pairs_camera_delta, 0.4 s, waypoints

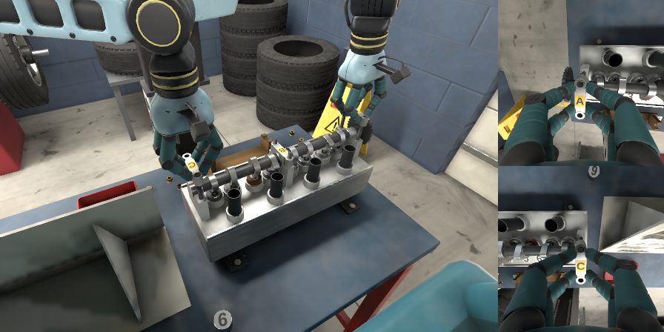R -95 -3 454, 0 75 66, -88 32 -36, 9, tips 19 -12 130, 19 13 131, -19 12 131, -19 -13 130. L 226 -116 585, 12 71 70, -87 41 -27, 9, tips 19 12 130, 19 -13 131, -19 -14 130, -19 12 131. Base. Camera 509, 0 -75 -66

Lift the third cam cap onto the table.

R: position x=-28 y=-25 z=+14 rotation rx=+0.1 ry=+12.2 rz=+11.0 grip=-9 thumb thumb_x=+0 thumb_y=+22 thumb_z=-12 index index_x=+0 index_y=-35 index_z=-23 middle middle_x=+0 middle_y=-35 middle_z=-24 ring ring_x=+0 ring_y=+34 ring_z=-22 | L: position x=-41 y=-17 z=+3 rotation rx=+0.1 ry=-12.7 rz=-11.2 grip=-9 thumb thumb_x=+0 thumb_y=-20 thumb_z=-10 index index_x=+0 index_y=+32 index_z=-19 middle middle_x=+0 middle_y=+31 middle_z=-18 ring ring_x=+0 ring_y=-31 ring_z=-19 | base forward=+0 left=+0 turn_left=+0.0
